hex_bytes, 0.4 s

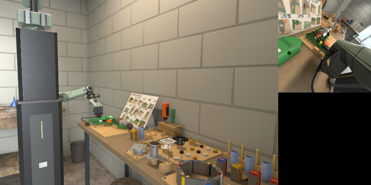R -354 365 1655, 1 100 -1, 68 -1 -73, 0, tips 22 47 129, 25 65 131, 8 54 76, -13 51 67. Base. Camera 431, 0 9 100, 100 -1 0

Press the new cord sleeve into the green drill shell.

86585850C7F47FB451FFF800800800800800800800800800800800800800800800
